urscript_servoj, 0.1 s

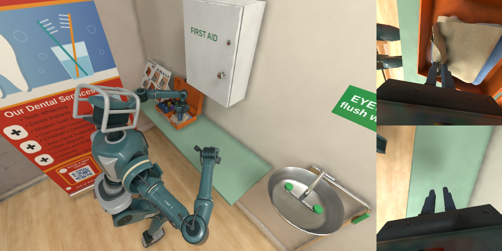R joints 111 83 -98 126 -87 71 -75, 416 -294 123, 41 24 -88, 77 43 47, 20. L joints 92 32 -92 72 106 -99 -48, 508 184 50, -27 -7 -96, 96 0 -28, 12. Torso joints 265. Base. Camera -4 -684 935, 41 60 -69, 81 -59 -4
servoj([1.9378, 1.4502, -1.7154, 2.2037, -1.5172, 1.2414, -1.3149]) # right
rq_move(209) # right
servoj([1.6141, 0.5617, -1.6109, 1.2641, 1.8485, -1.7294, -0.8415]) # left
rq_move(227) # left
set_torso([0.265])
set_base([0.000, 0.000, 0.0000])

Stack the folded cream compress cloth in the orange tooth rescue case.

servoj([1.6115, 0.5507, -1.6106, 1.2412, 1.8452, -1.7311, -0.8534]) # left
rq_move(236) # left
set_base([0.000, 0.000, 0.0005])
